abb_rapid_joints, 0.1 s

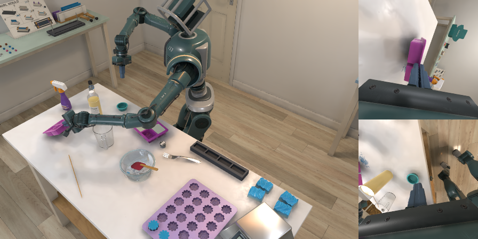R joints 105 26 -100 106 -77 65 -61, 421 7 1078, 6 30 -95, -64 -72 -27, 0. L joints 57 52 -52 63 106 -44 -136, 673 367 1021, 70 -47 -53, 45 -29 85, 3. Torso joints 458. Base. Camera 50 1548 2053, 2 -76 -65, -100 -1 -2
T_ROB_R: MoveAbsJ [105.4,25.6,-99.9,105.8,-77.1,65.2,-61.5], vmax, fine, tool0;
T_ROB_R: g_MoveTo 0.0;
T_ROB_L: MoveAbsJ [57.4,52.5,-51.7,62.9,105.5,-43.6,-135.9], vmax, fine, tool0;
T_ROB_L: g_MoveTo 2.5;
Set_torso [457.8];
Set_base [0.0,0.0,0.0];

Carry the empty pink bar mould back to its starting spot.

T_ROB_L: MoveAbsJ [57.8,52.4,-52.0,62.8,105.1,-44.0,-135.3], vmax, fine, tool0;
T_ROB_L: g_MoveTo 17.5;
